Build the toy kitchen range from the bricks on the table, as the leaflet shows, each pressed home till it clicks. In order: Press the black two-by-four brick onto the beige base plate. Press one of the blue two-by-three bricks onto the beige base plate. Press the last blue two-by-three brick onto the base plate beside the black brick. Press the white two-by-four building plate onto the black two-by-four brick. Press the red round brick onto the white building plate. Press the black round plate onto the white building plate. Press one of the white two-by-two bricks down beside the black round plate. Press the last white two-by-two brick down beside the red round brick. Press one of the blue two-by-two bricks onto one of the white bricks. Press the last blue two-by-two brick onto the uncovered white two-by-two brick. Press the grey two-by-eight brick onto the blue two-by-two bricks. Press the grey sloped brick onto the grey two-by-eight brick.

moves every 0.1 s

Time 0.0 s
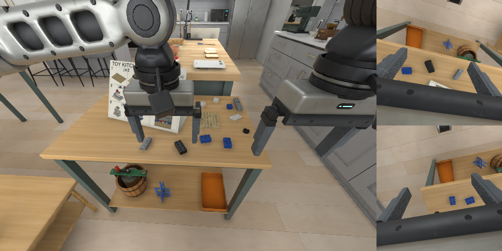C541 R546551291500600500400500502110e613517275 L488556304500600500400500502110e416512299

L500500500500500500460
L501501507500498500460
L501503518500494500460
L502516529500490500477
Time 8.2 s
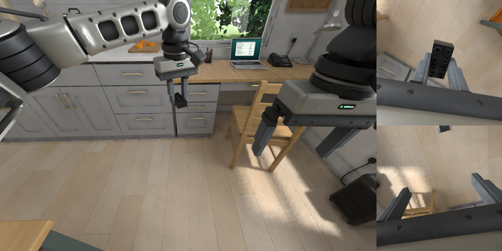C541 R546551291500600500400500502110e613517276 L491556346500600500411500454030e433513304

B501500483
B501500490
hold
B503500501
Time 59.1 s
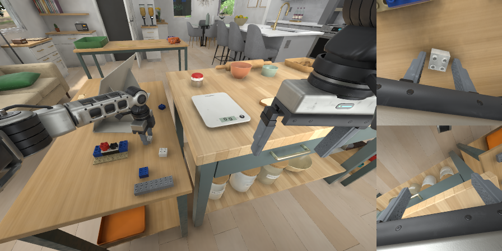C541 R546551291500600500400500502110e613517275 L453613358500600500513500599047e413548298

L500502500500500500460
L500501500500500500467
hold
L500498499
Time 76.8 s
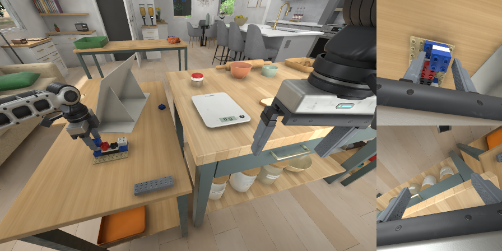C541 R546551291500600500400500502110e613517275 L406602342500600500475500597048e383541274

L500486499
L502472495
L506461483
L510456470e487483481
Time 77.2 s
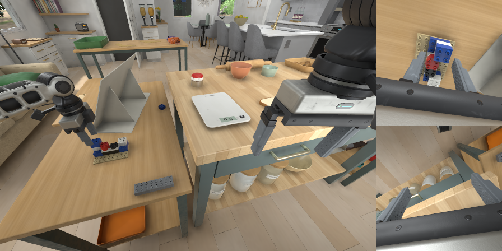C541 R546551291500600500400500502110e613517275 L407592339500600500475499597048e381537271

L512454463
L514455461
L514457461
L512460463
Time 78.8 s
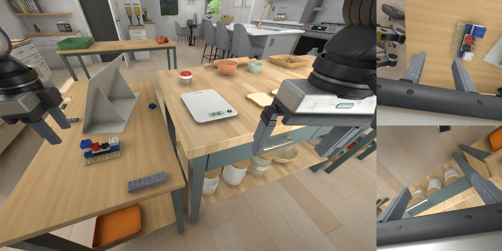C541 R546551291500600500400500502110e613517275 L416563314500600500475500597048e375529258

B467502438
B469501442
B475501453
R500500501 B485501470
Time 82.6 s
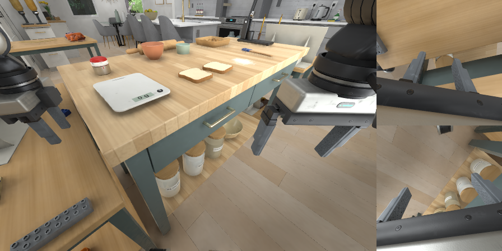C541 R546551291500600500400500502110e613517275 L416562314500600500475500597048e375529259

L493494505500497498500
L484490510501493496500
L471504511502489496500
L461524511501486498500
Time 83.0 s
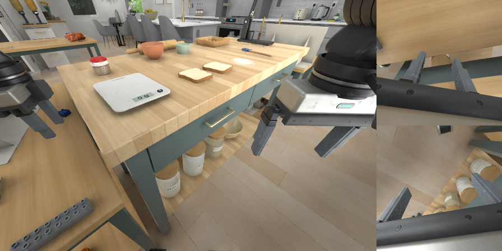C541 R546551291500600500400500502110e613517275 L409561317504600502466500594048e374529256

L456534515497482505500
L456532522494479512500
L457526529492476513500
L457520534493474511500
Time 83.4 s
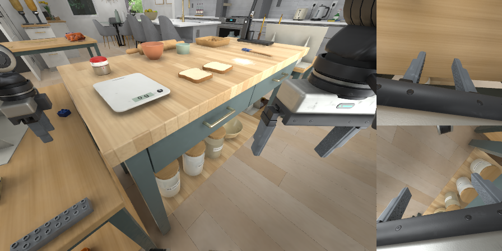C541 R546551291500600500400500502110e613517275 L391574325493600494439501580048e375532260

L459515538496473506500
L463512540500473501500
L467508542506473497500
L471504544511474495500
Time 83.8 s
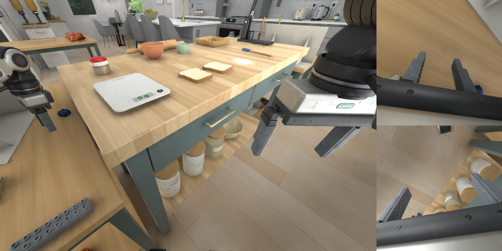C541 R546551291500600500400500502110e613517275 L376579339493599488416501554048e384533276

L476499546518475494500
L481495549525476493500
L487489549530481493500e498500498
L493484547533488493500e488503484
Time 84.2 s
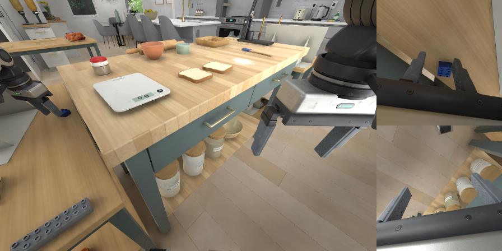C541 R546551291500600500400500502110e613517275 L366579359504599516402500521048e389533282

R500500500 L495487537529493495500
L494499524519494498500
L495505513510496499500
L498503506
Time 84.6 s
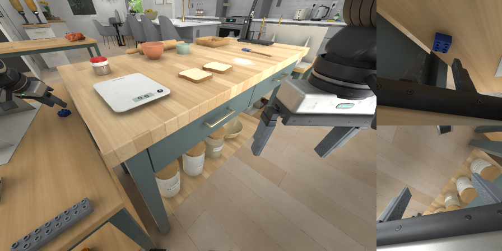C541 R546551291500600500400500502110e613517275 L363576371505588548400500510048e385536278

hold
hold
L500501500
L500508500500501500500
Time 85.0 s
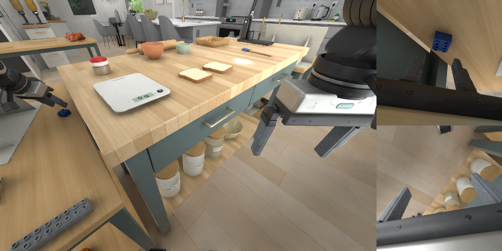C541 R546551291500600500400500502110e613517275 L363577372505587550400500509048e385536278

L501515501500502500500
L501520501
L501519500
L500513500
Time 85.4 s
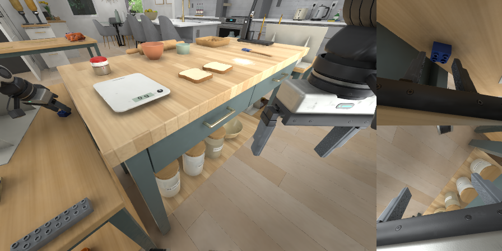C541 R546551291500600500400500502110e613517275 L363584372506587550401500511048e385539278

L500506500500500500460
L500502500500500500460
L500501500500500500469
hold
L500498499
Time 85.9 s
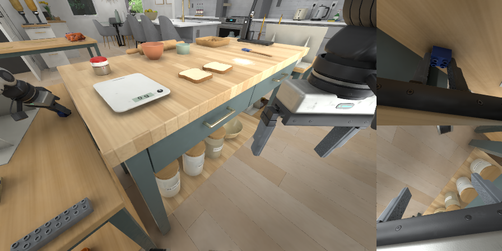C541 R546551291500600500400500502110e613517276 L363585373506587550401500511030e385540278

L500486496497501501500
L502474490492502501500
L507480474480506503500
L511494458469511506500
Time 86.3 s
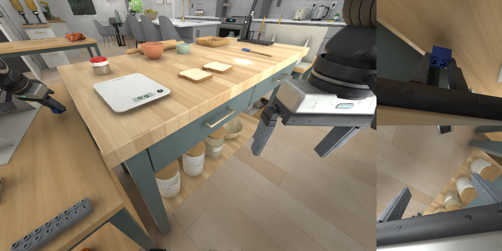C541 R546551291500600500400500502110e613517276 L364578367506593537401500515030e386535280

L516503448466517509500
L521504445469522509500e494495493
L525501448477525508500e484497479
L528498453485526507500
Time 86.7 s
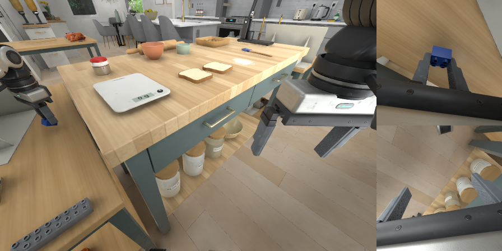C541 R546551291500600500400500502110e613517275 L373579346497600495410499544030e384532277

L533494456491527504500
L538491457497528501500
L543485459502529496500
L546480462505528491500
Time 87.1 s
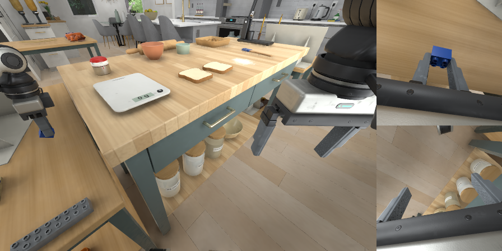C541 R546551291500600500400500502110e613517275 L388575328491599494435499576030e376532262

L548474469506526489500
L549469476504523490500
L544470484502519493500
L534476490500513497500
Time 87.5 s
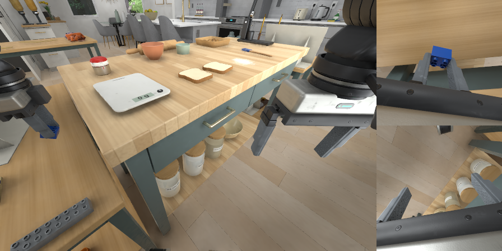C541 R546551291500600500400500502110e613517275 L407563318502600501463499593030e374530256

L522484495500508499500
L510493498
hold
hold
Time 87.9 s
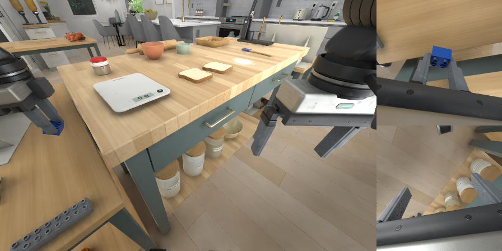C541 R546551291500600500400500502110e613517275 L413559316503600501469500595030e375529259

hold
B497500498
B488500492
B476500483
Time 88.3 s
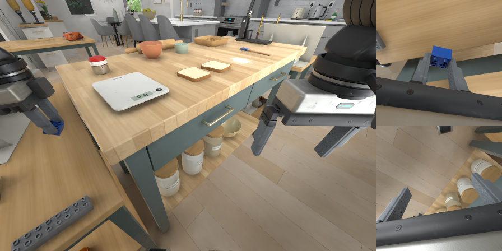C541 R546551291500600500400500502110e613517277 L413559316503600501469500595030e374529259

B464501473
L501499499 B454502465
B446502459
R501500499 L501499500 B439502455
